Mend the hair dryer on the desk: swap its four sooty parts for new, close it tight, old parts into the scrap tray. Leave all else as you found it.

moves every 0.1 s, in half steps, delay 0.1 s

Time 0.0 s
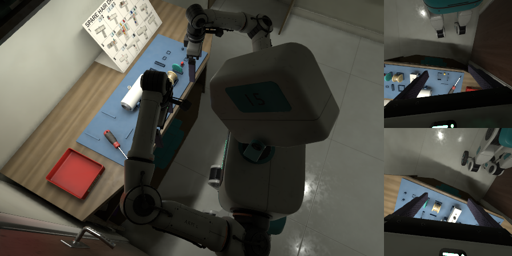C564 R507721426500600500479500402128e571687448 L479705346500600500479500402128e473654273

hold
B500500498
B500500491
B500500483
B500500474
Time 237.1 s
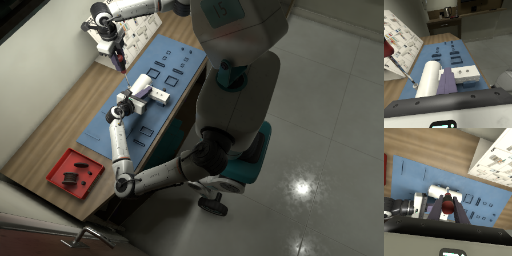C564 R427722429500600501511499599030e495663457 L453756424540545580589500455000e448723298

R500500500500382500500
R500500500500384500500e501502503
R501500498500384500500
R500500500500382500500
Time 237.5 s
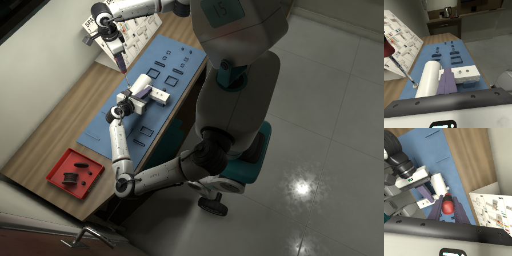C564 R427722429500600501430499571030e495664458 L453756424540545580589500455000e449723298

R500500500500382500500
R500500500500384500500
R501502498500384500500
R501500498500382500500
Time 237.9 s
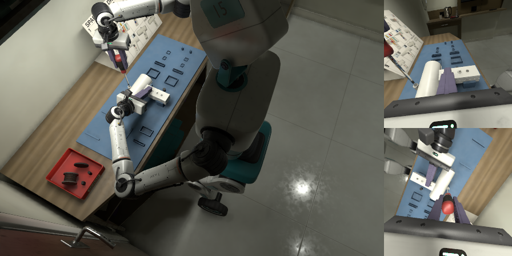C564 R427722429499600500400499491030e495666459 L453756424540545580589500455000e449723298

R500500500500382500500
R500500500500384500500
R501500503503384499500
R502502501502390501500
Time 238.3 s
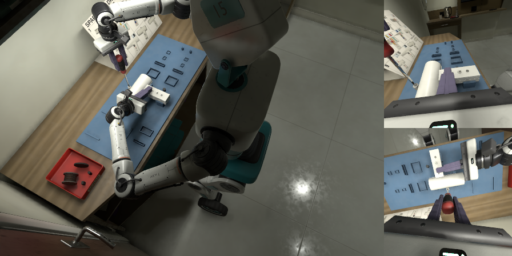C564 R427722429500600500444500417030e495668459 L453756424540545580589500455000e449723298

R500510500500432500500
R499516502500484500500
R498512499500546500500
R498508499500594500500e503492499
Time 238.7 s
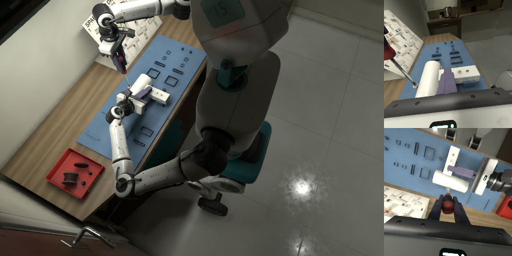C564 R427723429500600500458500409030e495669459 L453756424540545580589500455000e449723299

R498506499500614500500
R497506501500618500500
R497506501500618500500
R497506501500620500500
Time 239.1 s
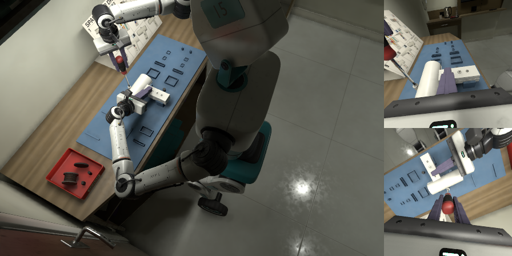C564 R427723429500600500404500473030e495667458 L453756424540545580589500455000e448723298

R499506502500620500500
R499506502500618500500
R499506502500618500500
R499506502500618500500
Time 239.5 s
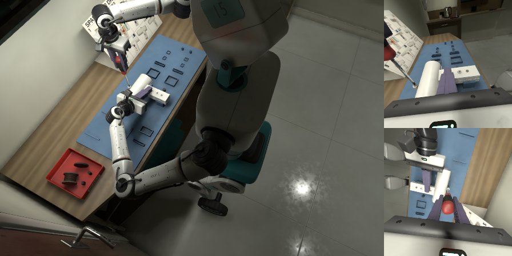C564 R427723429500600500418500558030e495666458 L453756424540545580589500455000e448723298

R499506502500620500500
R499506502500620500500e502488497
R499506502501618498500
R499506502501618498500
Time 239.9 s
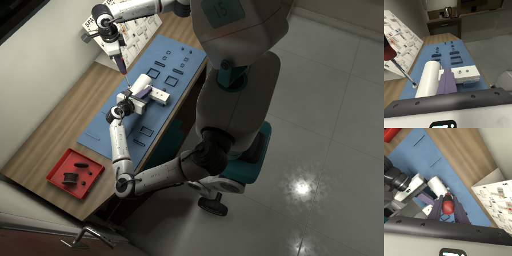C564 R427723429500600500493500600030e495664457 L453756424540545580589500455000e448723298

R501506503500620500500
R501506503500620500500
R501506503500618500500
R502506501501618498500
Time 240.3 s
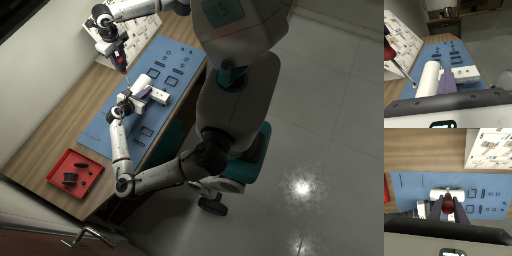C564 R427723429500600500573500569030e496662457 L453756424540545580589500455000e448723298

R502506501500620500500
R502506501498620499500
R500506500498618499500e503486495
R500506500499610497500
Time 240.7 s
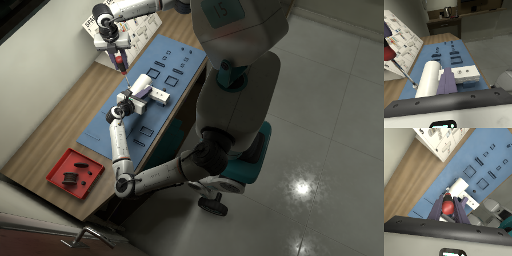C564 R427724429500600500599500487030e497660457 L453756424540545580589500455000e448723298

R501506498501570498500
R500506500500526500500
hold
hold
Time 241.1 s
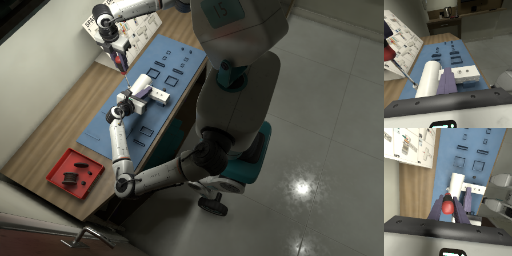C564 R427724429500600500591500458030e497659456 L453756424540545580589500455000e448723298

R500496500
R500488500500494500500
R500488500500452500500
R500494500500406500500
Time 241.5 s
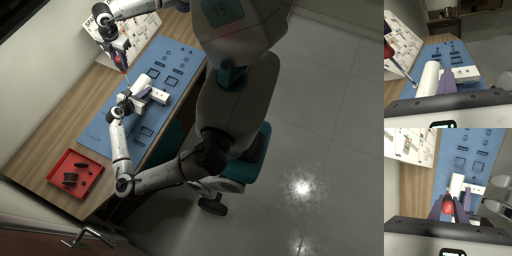C564 R427722429500600500596500472030e497658456 L453756424540545580589500455000e448723298

R499500502500388500500
R497500501500384500500
R497500501500384500500
R498500499500384500500
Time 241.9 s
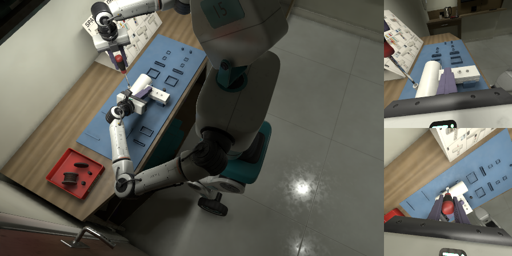C564 R427722429501600500584500555030e496661456 L453756424540545580589500455000e448723298

R498500499502382501500
R500502500502382501500
R500500500500384500500
R500500500500384500500
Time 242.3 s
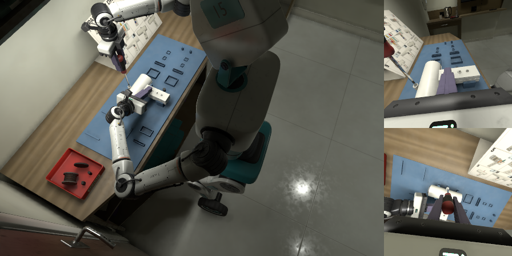C564 R427722429500600501511499599030e496663457 L453756424540545580589500455000e448723298

R498500499500382500500
R498500499500382500500
R501500498500384500500e499500502
R501500498500384500500
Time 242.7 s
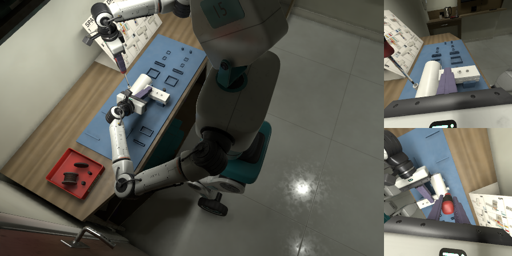C564 R427722429500600500430499571030e495665458 L453756424540545580589500455000e448723298

R500500500500382500500
R500500500501382498500
R502500501501384498500
R501500498500384500500
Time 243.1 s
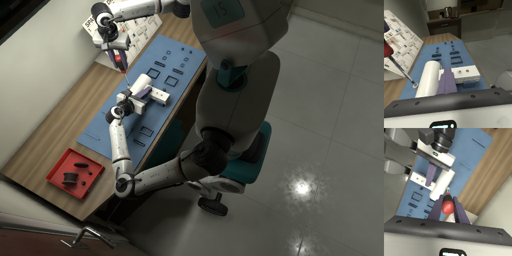C564 R427722429500600500400500490030e495666458 L453756424540545580589500455000e448723298

R502500501500382500500
R502500501500382500500
R500500500500384500500
R500502500500392500500
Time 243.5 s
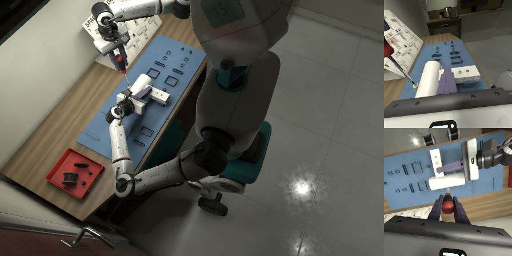C564 R427722429500600500444500417030e495668459 L453756424540545580589500455000e448723298

R500510500500432500500
R500516500502484501500
R499512502502544501500
R498508499500592500500
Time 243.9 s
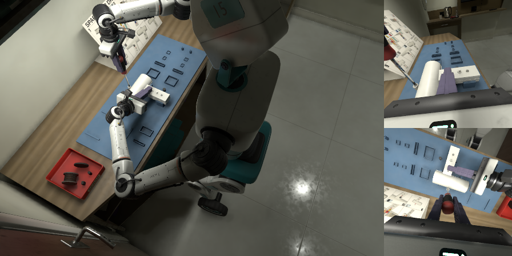C564 R427724429499600500458500409030e495669459 L453756424540545580589500455000e448723298

R497506501498614499500
R497506501498618499500e504488498
R497506501500620500500
R498506499500620500500
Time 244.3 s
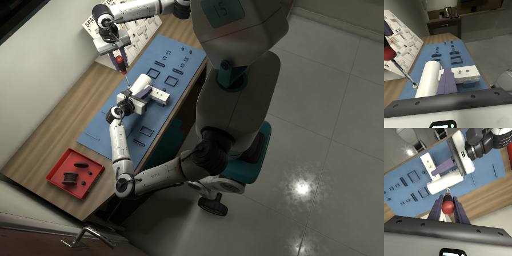C564 R427724429500600500404500473030e495667458 L453756424540545580589500455000e448723298

R497506501500618500500
R499506502500618500500
R499506502500620500500
R499506502500620500500
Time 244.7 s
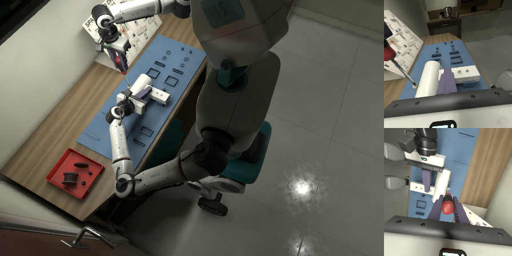C564 R427724429500600500418500558030e495666458 L453756424540545580589500455000e448723298

R499506502500618500500
R499506502500618500500
R499506502500618500500
R499506502500620500500
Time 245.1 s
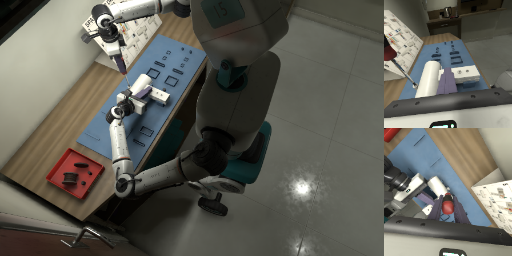C564 R427724429500600500493500600030e495665458 L453756424540545580589500455000e448723298

R499506502501620498500
R501506503501618498500
R502506501500618500500
R501506503500620500500
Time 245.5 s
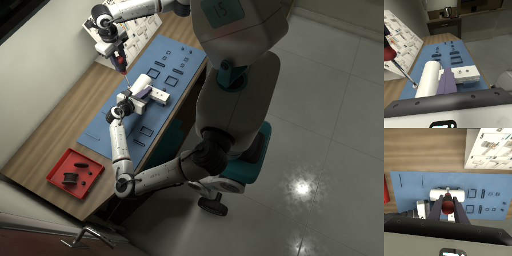C564 R427724429500600500573500569030e496663457 L453756424540545580589500455000e448723298

R501506503498620499500e502486497
R502506501499618497500
R501506498501618498500
R501506498501610498500
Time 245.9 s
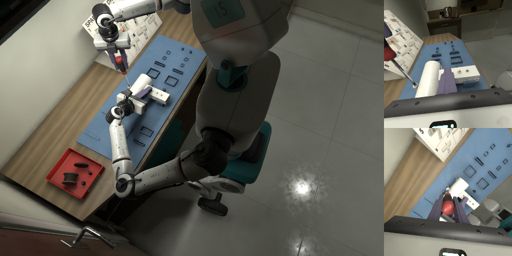C564 R427724429500600500599500487030e497660457 L453756424540545580589500455000e448723298

R502506501498570499500
R502506501498526499500
R500506500
hold
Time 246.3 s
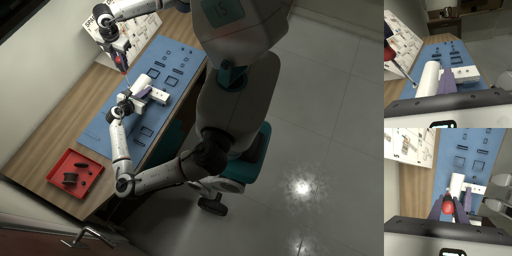C564 R427724429500600500590500457030e497659457 L453756424540545580589500455000e448723298

R500504500
R500496500
R500488500500492500500
R501488498500452500500
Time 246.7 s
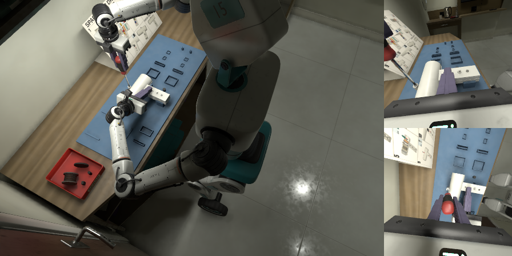C564 R427723429500600500591500460030e497659456 L453756424540545580589500455000e448723298

R500494500500408500500
R499500502500388500500
R497500501500384500500
R497500501502382501500
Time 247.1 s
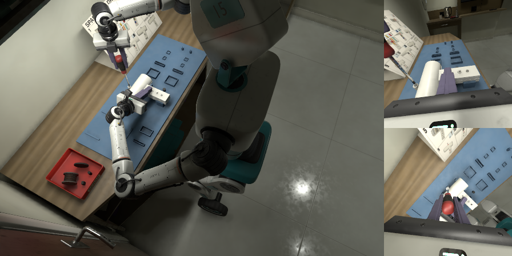C564 R427722429501600500594499535030e496661456 L453756424540545580589500455000e448723298

R498500499502382501500
R500500500500384500500
R500500500500384500500
R500500500500384500500
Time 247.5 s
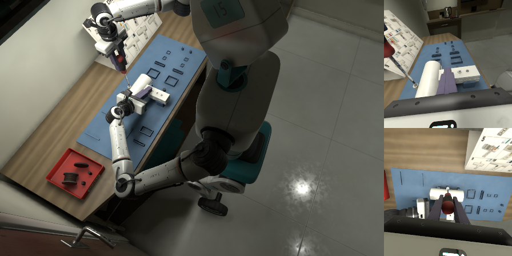C564 R427722429500600501532499595030e496663457 L453756424540545580589500455000e448723298

R498500499500382500500
R500502500500382500500
R500500500500384500500
R500500500500384500500e500498500
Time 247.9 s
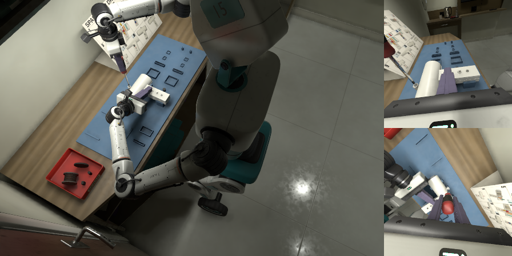C564 R427722429500600501447499585030e495665458 L453756424540545580589500455000e448723298

R500500500500382500500
R501500498500382500500
R500500500500384500500
R500500500501384498500
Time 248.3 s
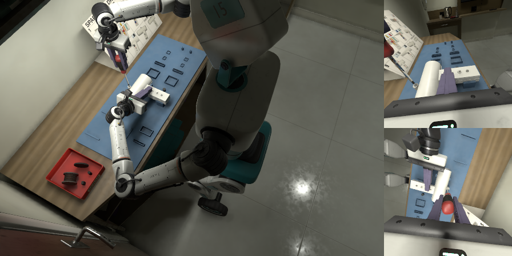C564 R427722429499600500401499513030e495666458 L453756424540545580589500455000e448723298

R500500500501382498500
R501500498500382500500
R500500500500384500500
R499500502500384500500
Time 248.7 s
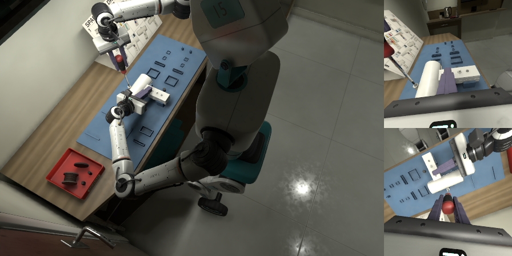C564 R427722429500600500427500431030e495668459 L453756424540545580589500455000e448723298

R500502500500390500500
R500510500502432501500
R500518500502484501500
R500514500500544500500
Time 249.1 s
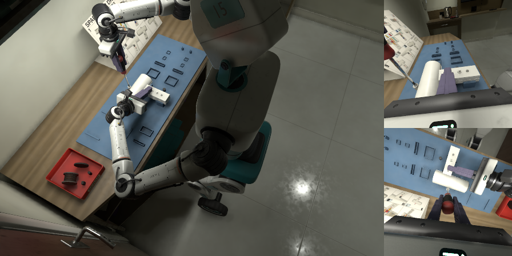C564 R427723429500600500470500405030e495669459 L453756424540545580589500455000e448723298

R498510499498590499500
R497508501498610499500
R498508499500614500500
R498508499500614500500
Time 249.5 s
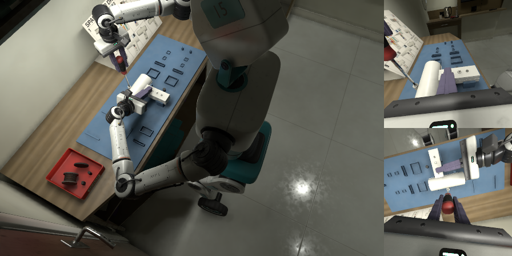C564 R427724429500600500413500451030e495669459 L453756424540545580589500455000e448723298

R499508502500614500500e504488501
R499508502499614502500e503488502
R499508502500614500500
R497508501500614500500
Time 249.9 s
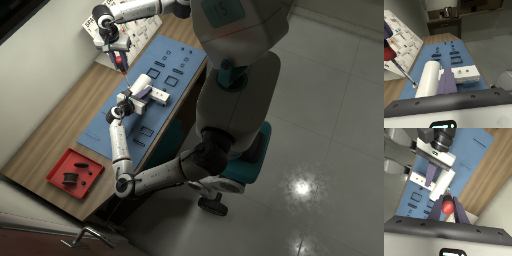C564 R427724429500600501405500532030e495667458 L453756424540545580589500455000e448723298

R499508502500614500500
R499508502500614500500
R498508503500616500500
R499508502500616500500
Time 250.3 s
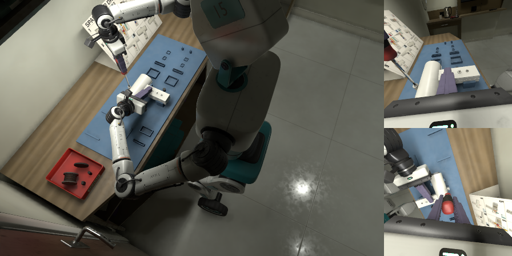C564 R427724429500600500461500592030e495665458 L453756424540545580589500455000e448723298

R499508502500616500500
R501508503500616500500
R501508503498614499500
R501508503498602499500
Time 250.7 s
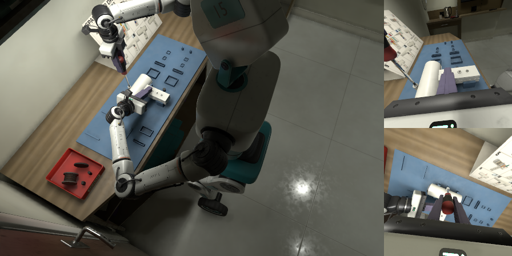C564 R427724429500600500542500591030e496664458 L453756424540545580589500455000e448723298

R499508502499586497500
R500508500501578498500
R500508500501572498500
R501508503498548499500
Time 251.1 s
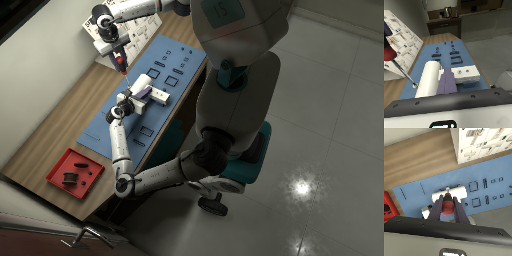C564 R427724429500600500585500553030e496663457 L453756424540545580589500455000e448723298

hold
hold
R500508500501506498500
hold
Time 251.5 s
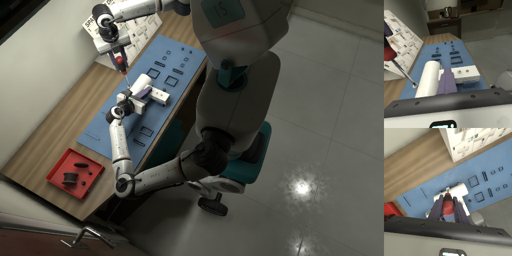C564 R427724429500600500588500547030e496663457 L453756424540545580589500455000e448723298

hold
R501508503498494499500 L498502499
R501506503498484499500 L498498499
R500496500501486498500 L500486500
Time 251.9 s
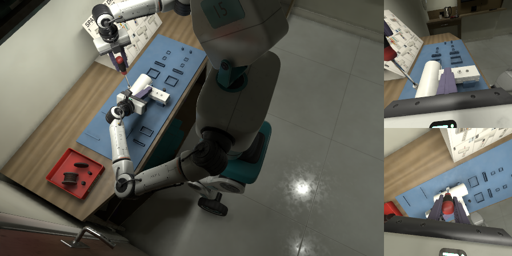C564 R427724429500600499585500552030e496663458 L453756423540546579589500455000e448723298

R500486500 L500476500
R502484501 L500482500
hold
L500500500
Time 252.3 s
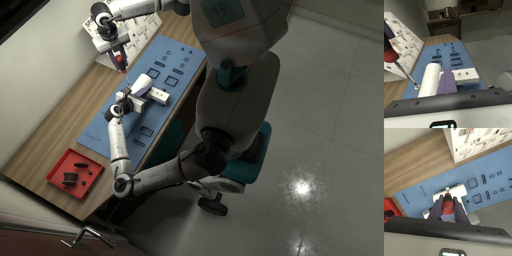C564 R427722429501600500584499554030e496662457 L453753423540546579589500455000e448721298

hold
L498496496500500500540
L489472480500500500540
R500494500 L480444462500500500540
R499466497499498502500 L472420445497500501540
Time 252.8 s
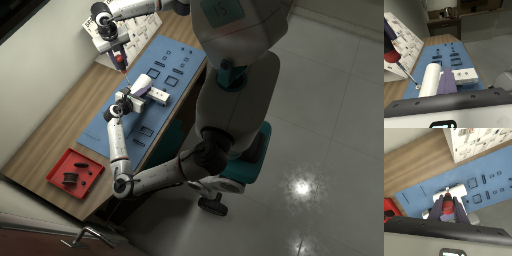C564 R427722429501600500584499554030e496662457 L451748421540546579589500455012e447718294

R503442492493494503500 L468408437493500503521
R517454478478480511500e531482543 L467402434487498505500
R531480461459464521500 L466402436480496508500
R540504452451456530500 L466400440476496510500
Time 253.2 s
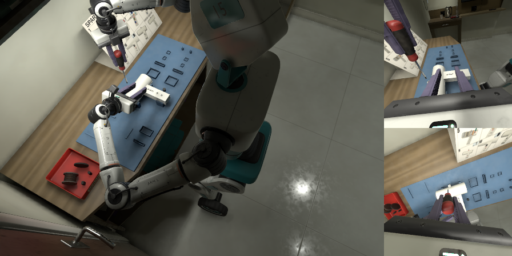C564 R429713425495599489577511562030e502660466 L444729407537553576590500456044e445704285

R543520447448454535500 L464402442476494510500
R543526447450456538500 L467412449473492511500
R540524452456462540500 L474432463472492513500e491426513
R533518462465470534500 L491476496482496509500e492456519
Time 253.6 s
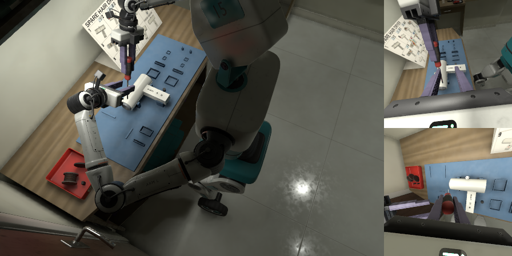C564 R438717415479584451546553571030e518675487 L437708395528569567592500462044e443687285

R524512472476478525500 L505518521
R511508483487488513500 L505526521497500501500
L502510508
R503500499499500502500
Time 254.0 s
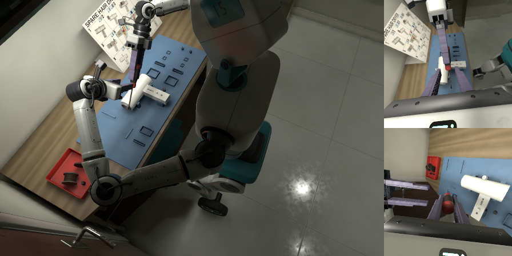C564 R442719410475572435527569567030e523683491 L437709397525574563593500463044e442686288

hold
hold
hold
L507518514
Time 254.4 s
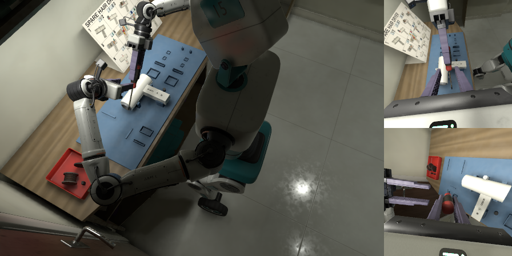C564 R442719410474572436527569567030e523683491 L437710397525574563593500463044e442686288

L514536529503502499500
L517546538
L516546540
L516540537
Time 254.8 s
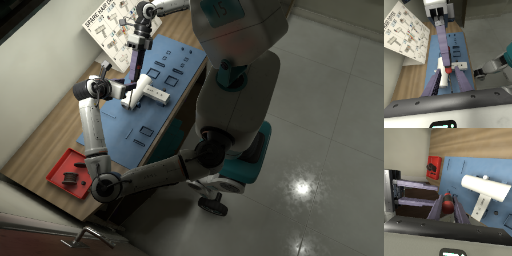C564 R442719410474572436527569567030e523683491 L440717404526573563592500462044e441691293

L511532529
L506518516
L502506504
hold
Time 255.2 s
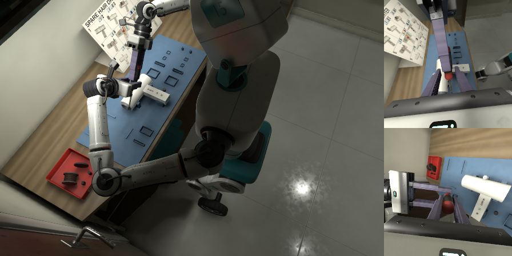C564 R442719410474572436527569567030e523683491 L442723409526573563592500462044e440692295

hold
L500500500500500500460
L500500500500500500460
L500500500500500500460
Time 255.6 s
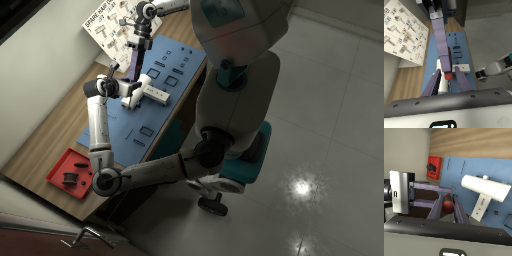C564 R442719410474572436527569567030e523683491 L442723409526573563592501462032e440693295

L500500500500500500468
hold
hold
R500500500500500500520
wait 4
